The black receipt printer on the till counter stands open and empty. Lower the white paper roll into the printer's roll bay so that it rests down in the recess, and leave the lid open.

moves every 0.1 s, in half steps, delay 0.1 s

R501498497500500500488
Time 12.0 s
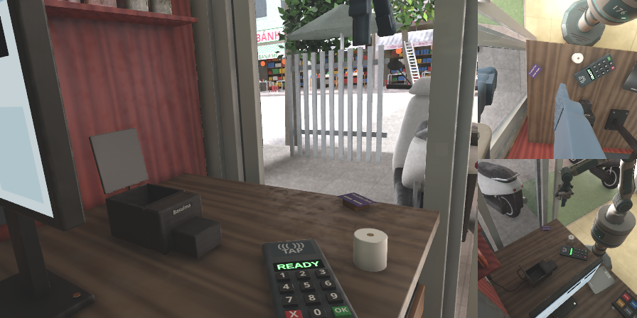C514 R557486420499600500427500432090e586381339

R499506494501502502500
R494520487502504504500
R489538478504510507500
R486556471504514509500
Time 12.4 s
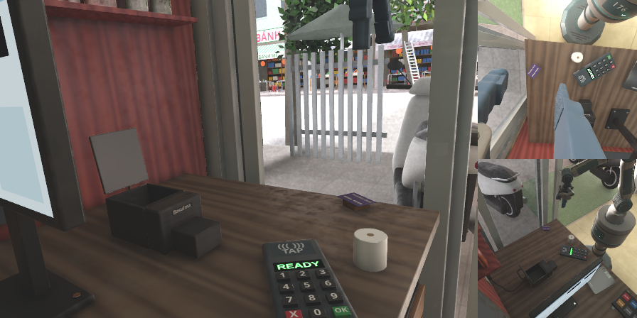C514 R556489419498600501425499434078e586381339

R484568468506522513500
R481574467507526514500
R481572467510530515500
R482568469509532513500
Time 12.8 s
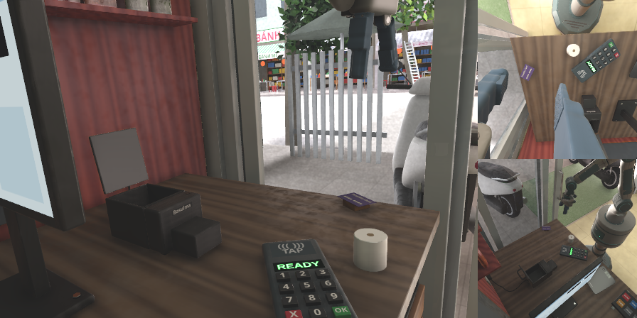C514 R553503413490599506416495446078e585381339

R484564468509532513500
R485564469510532511500
R486564471512532510500
R484564472512534510500
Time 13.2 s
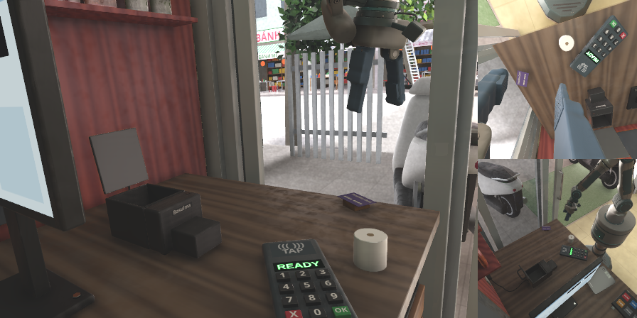C514 R550517407484598515407490465078e584382341

R485568469512534507500
R484572468513532505500
R483576466514528502500
R484578468517526498500
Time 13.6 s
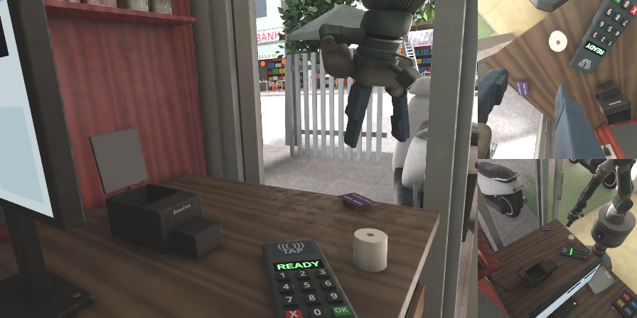C514 R547532402484595527402488487078e578385346

R486578467520522495500
R486580467521516492500
R486578467522508489500
R486576467521502488500
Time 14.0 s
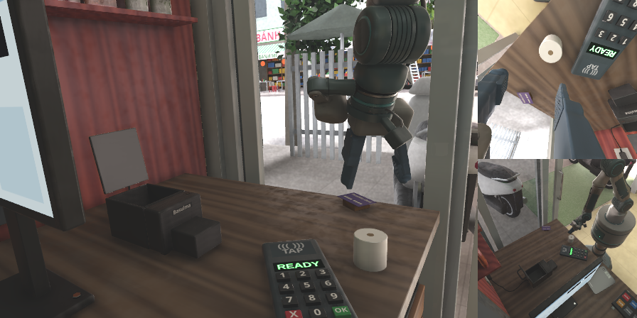C514 R543548396493591540400492499078e561395356

R489562472517496489500
R492548479514494493500
R496528487509496496500
R498514492
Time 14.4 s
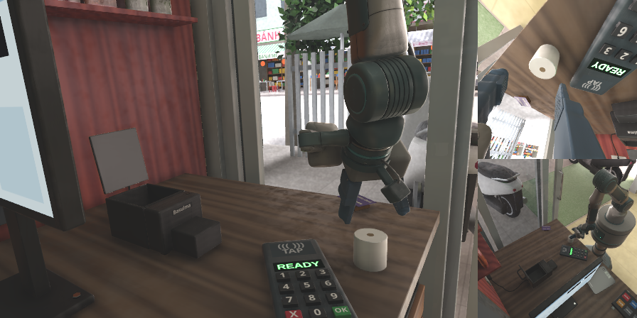C514 R541561391498586551400499497078e542409360

hold
hold
hold
hold
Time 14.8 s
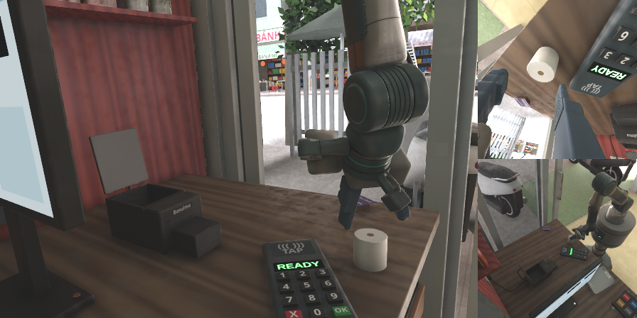C514 R541562390498586551400500497078e538412360

hold
R502496499
hold
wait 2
R503512501
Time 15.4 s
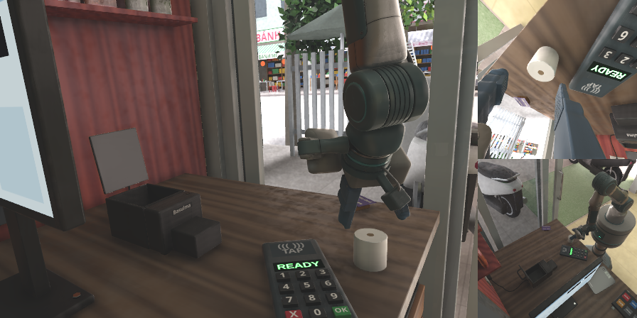C514 R541562390498586551400500497078e539412360

R504528505
R506546508501502502500
R510552511499504503500
R511546508
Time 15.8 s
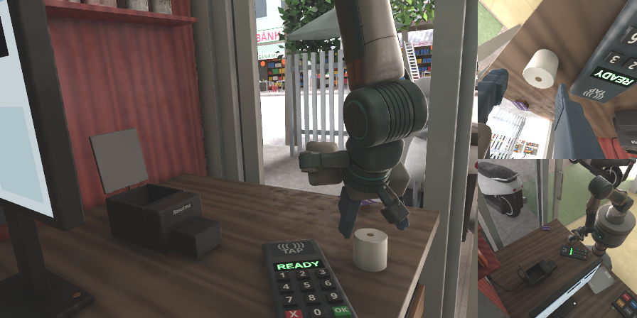C514 R542568391498586551400499497078e536417364

R510534506502502499500
R510526502
R508520503
R507510501
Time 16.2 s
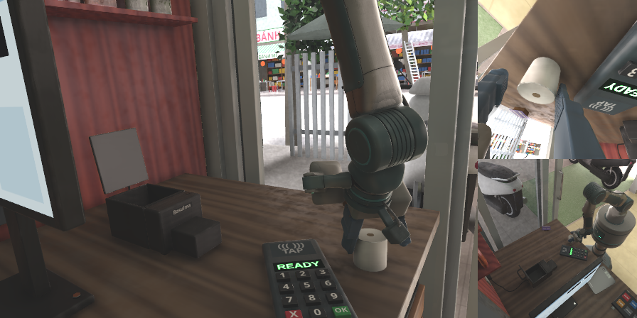C514 R543576393499586552400500499078e533427370

R504502500
hold
R502498499502500499469
hold
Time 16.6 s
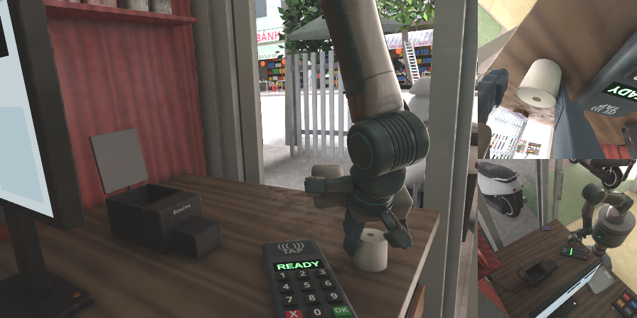C514 R544577393499586552400500499078e533429371

hold
hold
hold
hold
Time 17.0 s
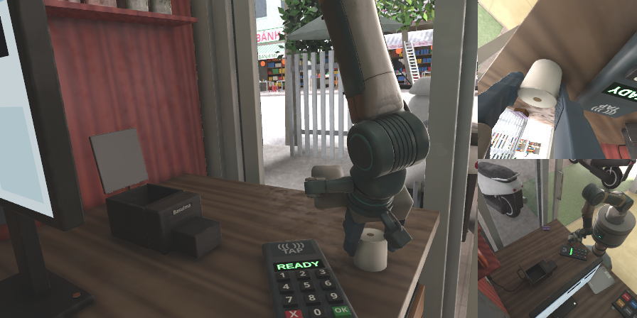C514 R544577393499585552400500499056e533429371

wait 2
R500484500498502501500
R497466499497504504500
R491444500496504506500
R479430503495504509500
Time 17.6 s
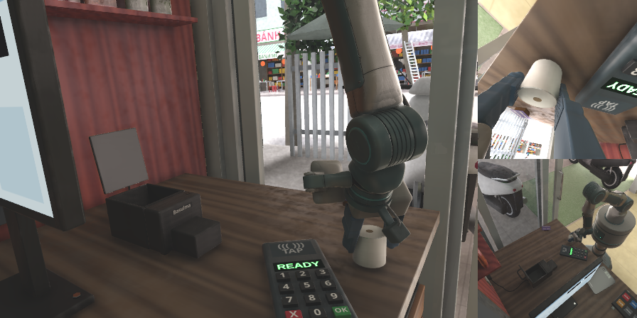C514 R544574393499586551400499500056e535425370

R458426509492500511500
R440430514492494511500
R427438518494486510500
R418444518494482510500
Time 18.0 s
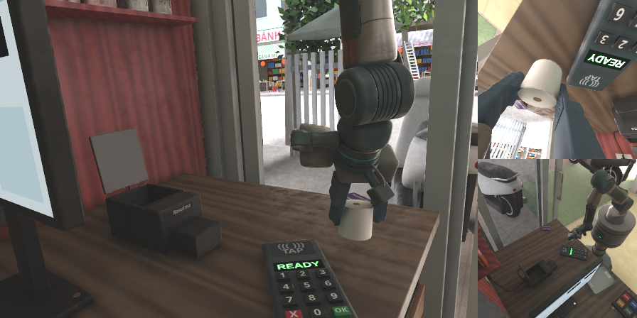C514 R536560395494588547400493500056e543409362

R414452520495480509500
R412456521496476506500
R410464522498474505500
R407468523499472503500
